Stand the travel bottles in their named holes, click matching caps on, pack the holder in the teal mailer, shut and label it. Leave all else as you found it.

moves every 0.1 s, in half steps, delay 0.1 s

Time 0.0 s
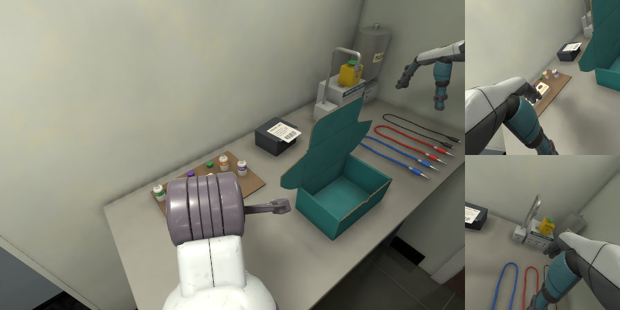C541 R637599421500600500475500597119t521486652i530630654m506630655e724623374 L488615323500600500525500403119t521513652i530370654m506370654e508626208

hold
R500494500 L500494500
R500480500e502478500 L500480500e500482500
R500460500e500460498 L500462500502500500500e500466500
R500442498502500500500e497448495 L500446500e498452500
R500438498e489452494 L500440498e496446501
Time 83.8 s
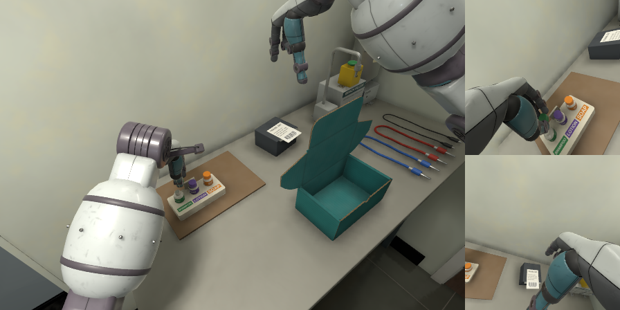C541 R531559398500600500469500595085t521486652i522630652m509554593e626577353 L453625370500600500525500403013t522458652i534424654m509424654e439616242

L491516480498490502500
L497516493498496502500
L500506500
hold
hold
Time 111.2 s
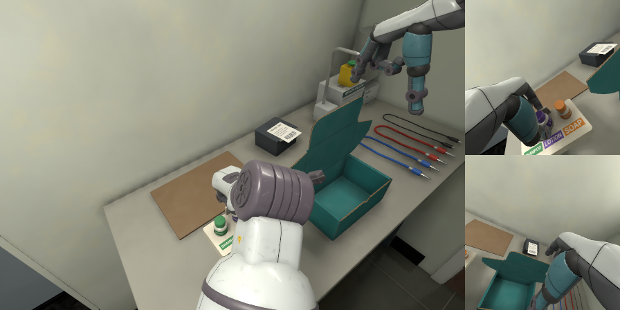C541 R571559360500600500462500592085t521486652i522630652m509554593e669577322 L496615333494599508557511418019t522469653i523415654m508444579e494617207

B493495501
B494496501
B495497501
B497497501
hold
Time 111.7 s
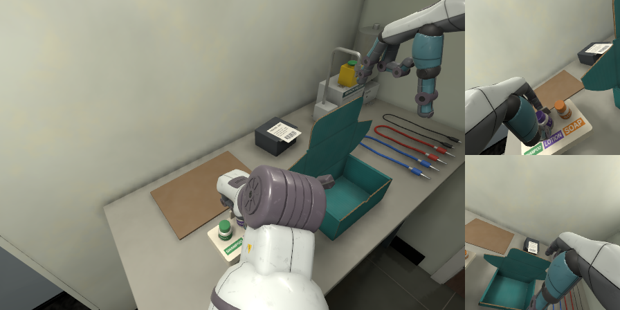C541 R574559358500600500462500592085t521486652i522630652m509554593e672577320 L499615330493599508557511418019t522469653i523415654m508444579e497617204

B499499500
B497498500
B495497501
B494496501
B495496501
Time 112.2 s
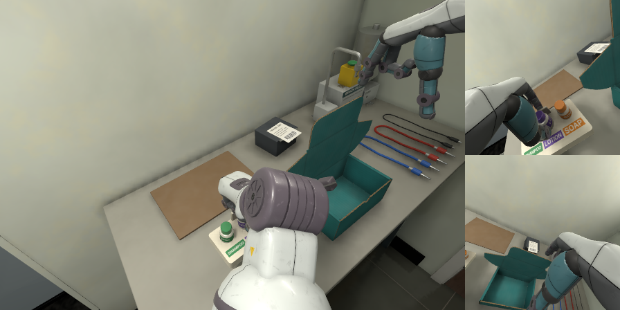C541 R574559357500600500461500592085t521486652i522630652m509554593e673577319 L499615329494599508557510419019t522469653i523415654m508444579e499617203

B497497500
hold
hold
hold
hold
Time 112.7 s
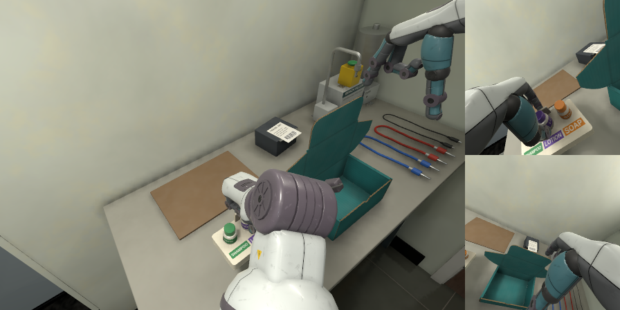C541 R576559356500600500461500592085t521486652i522630652m509554593e675577318 L501615329494599508557510419019t522469653i523415654m508444579e500617202

hold
hold
hold
hold
hold
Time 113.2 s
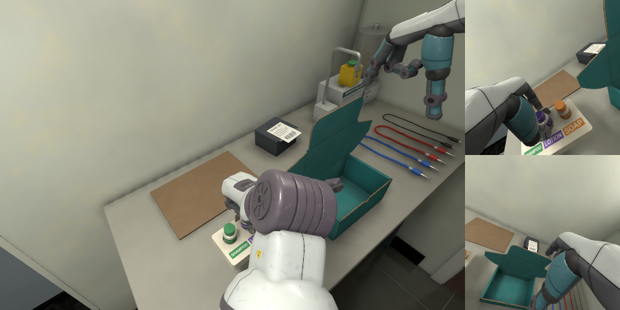C541 R576559356500600500461500592085t521486652i522630652m509554593e674577318 L501615329494599508557511419019t522469653i523415654m508444579e500617202

hold
Lt504472492
hold
L500500500
hold
Lt502472492
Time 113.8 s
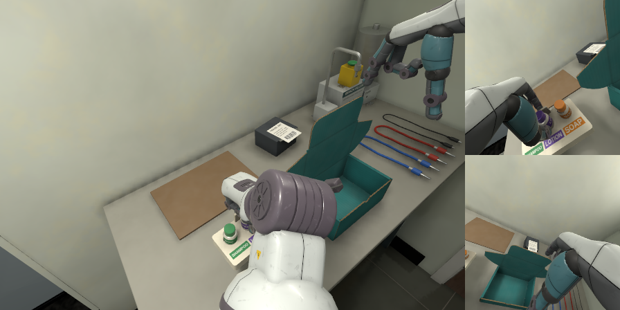C541 R576559356500600500461500592085t521486652i522630652m509554593e674577318 L501615329494599508557511419019t523469653i523415654m508444579e500617202

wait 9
R500498500i500497501 L502498500
R501490508497500504500t500504501i500489502e513484506 L510488499
R501482518497498508500t500507501i500486502e525470510 L524480500
R506484539492496515500t500509501i500487501e529482506 L555482500
R508494556487494522500t500510500i500489500 L581492502
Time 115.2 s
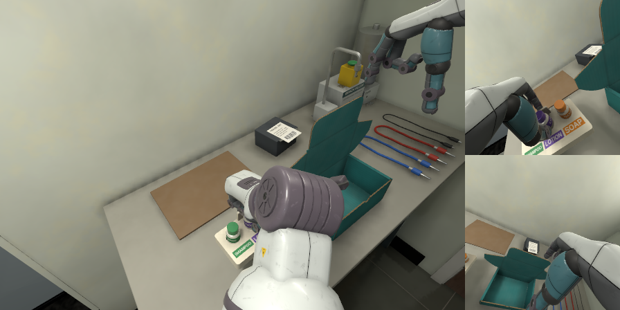C541 R576557358497600498460500592073t522492653i522617655m509554593e677574319 L504613328494599509557511419019t522469653i523415654m508444579e501617203

R511504574484494528500t500510500i500489500 L600500505
R510506582483494532500t500510500i500489500 L610500510
R514510585483494534500t500510500i500490500 L612498520
R518514582481492536500t500511500i500490500 L609498530e543508563
R527526577481492536500t500511500i500490500 L603498545e548500570
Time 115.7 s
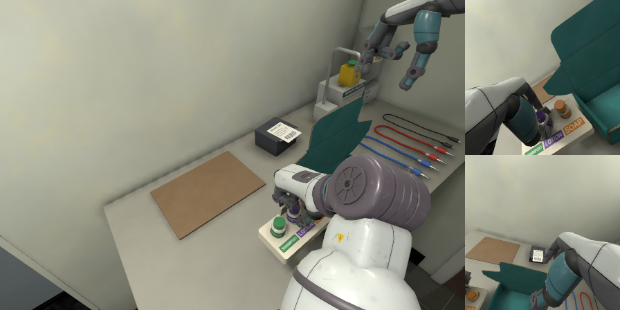C541 R577557376474595483455503589048t522508653i522599655m509554593e681577319 L529613331493599509557511419019t522469653i523415654m508444579e509621212

R534536574483494536500t500511500i501489500 L595500558e554496575
R542550569483494534500t500511500i501489500 L591498570e559492579
R551562564483494534500t499510500i500495500 L589502572t502473492
R558572561481494534500t500510500i500496500 L586500573500502500500
R563576556481494534500t500505500i499500500 L582498573
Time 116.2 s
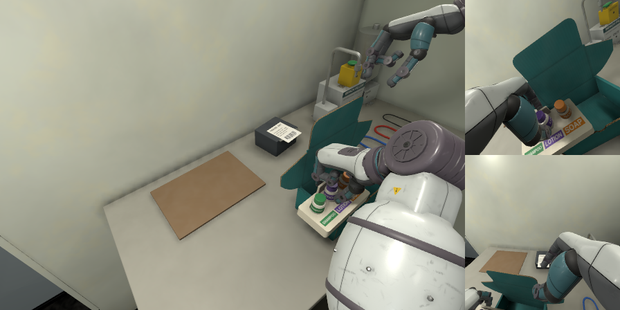C541 R586568393450580467448503585024t521525653i523585655m509554593e686588316 L553613346494599508557510419019t522469653i523415654m508444579e523620230

R563580552483494532500t500504499i501491499m500500499 L577498568e557482565
R560578547483494530500t500499500i500499500m499500500 L568500560e535470554
R547562537486496524500t500503500 L547508541e507468533
R530540527491496517500t500505499i500497499m500500499 L525514522e498480514
R514522512497498508500t501514497i502487496m500500496 L505514505e496496499
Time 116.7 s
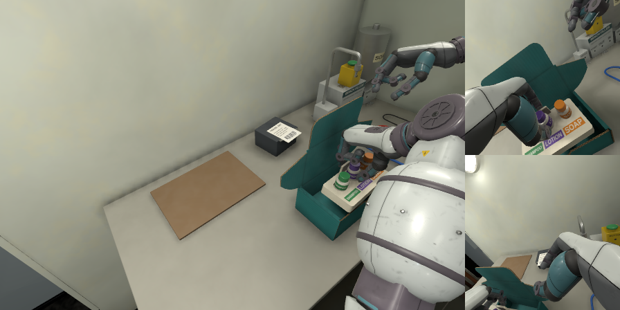C541 R600584404434559454443500582018t521530653i523582655m508554593e691599311 L570614360493599508557510418019t522469653i523415654m508444579e534614245

Rt500501500i500502500m501500500 Lt501472492
Rt500501500i500501500m500500501 L498500498
Rt499495502i498508502m500500502
hold
Ri499504501m500500501 Lt503473492
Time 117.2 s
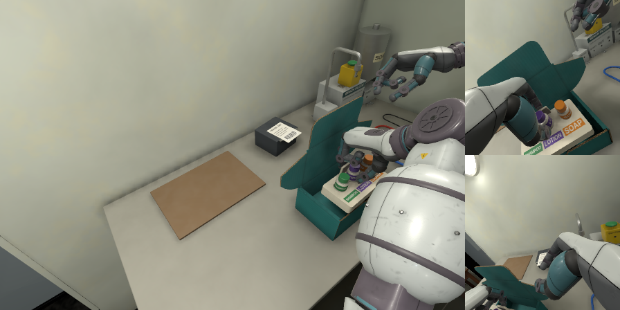C541 R601586405433558453442500582013t521534653i523581654m509554592e690599311 L570615360493599508556511418019t521469653i523415654m508444579e534614245

Rt500499500
hold
hold
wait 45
L495502505500502500500
L492510513500506500500
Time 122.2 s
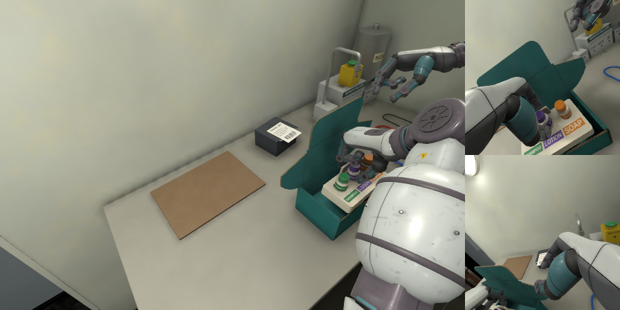C541 R601586405433558453442500582016t521533653i523583655m509554593e690599311 L570615360494599508556511418019t522469653i523415654m508444579e534614245

L492526511500506500500
L495542505
L500554500
L500558500
L500562500
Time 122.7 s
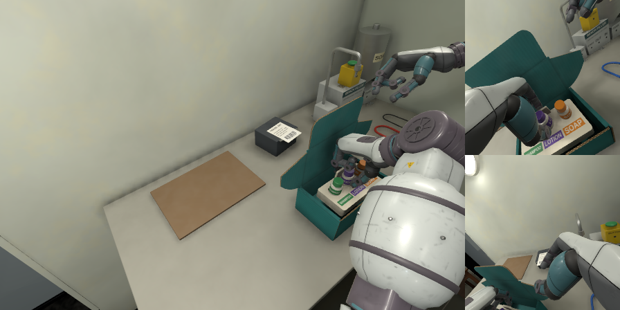C541 R601586405433558453442500582016t521533653i523583655m509554593e690599311 L569623362494599508554510416019t522469653i523415654m508444579e534617243

L498560500e499522480
L500554500e498516484
L500542498
L500522500
hold
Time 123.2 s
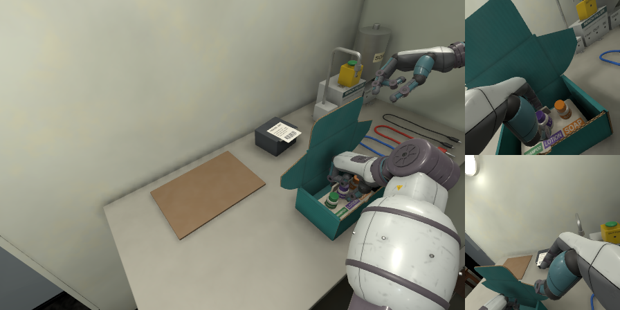C541 R601586405433558453442500582016t521533653i523583655m509554593e691599311 L569637362494599508554510416019t522469653i523415654m508444579e534622238

hold
hold
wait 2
L500502500
L500506500
L500510498
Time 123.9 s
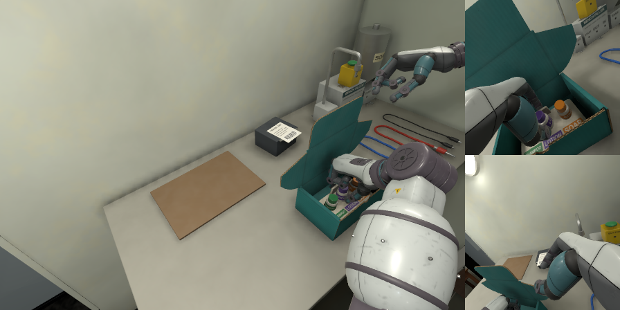C541 R601586405433558453442500582016t521533653i523583655m509554593e690599311 L569638362494599509554511417019t522469653i523415654m508444579e534623238

L500510498
L500510500
L500512500
L500498500
hold
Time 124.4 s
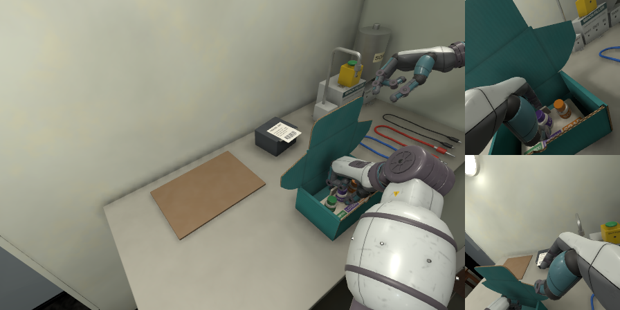C541 R601586405433558453442500582016t521533653i523583655m509554593e690599311 L569640362494599508554510416019t522469653i522414654m508444579e535623237

hold
hold
hold
L500500500
hold
hold
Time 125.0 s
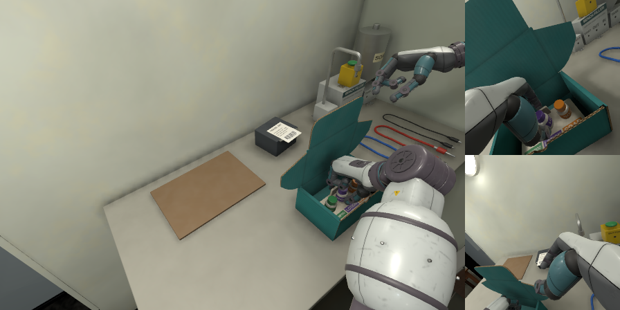C541 R601586405433558453442500582016t521533653i523583655m509554593e690599311 L569640362494599508554510416019t522469653i523415654m508444579e535623237

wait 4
R498502498 Lt503474493i504526492
R487512490 Lt501488497i502513497
R473524480 Lt500501500i500501500
R460534472 Li500499500
R454540467 L500496500
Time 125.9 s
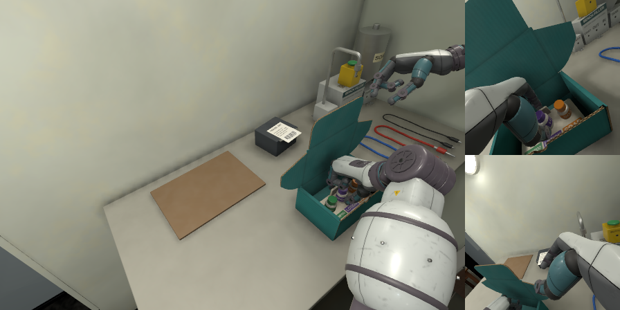C541 R599588403433558453442500582016t521533653i523583655m509554593e690602310 L569640362494599508554510416021t522470653i522414654m508444579e535623237

R451542464 L500480500t500500499i500500499
R451544462 L502458500t500501500i500499500
R451542464 L502438500t500503500i499498500
R454540467t500502500i500499500 L502430498i500498500m500500501
R460534472t500505500i500496500 L502426500502500500500i500499500m500501505e493470523
